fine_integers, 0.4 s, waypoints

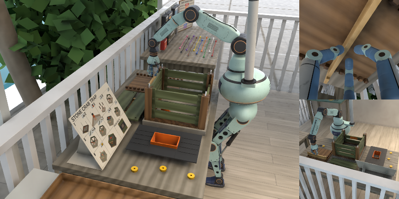R 578 -58 95, 0 1 -100, 100 0 0, 24, tips 0 -20 147, 17 10 147, -17 10 147. Base. Camera 71 1901 951, 23 -85 -47, -96 -27 3
57783,-5776,9476,-22183,-22139,-40,2376,0,-1983,14673,1729,985,14660,-1724,995,14666,0,0,0

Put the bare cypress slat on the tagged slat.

57833,-5915,6420,-22179,-22190,-55,2360,0,-2033,14679,1693,1000,14679,-1763,1015,14650,-2,2,0
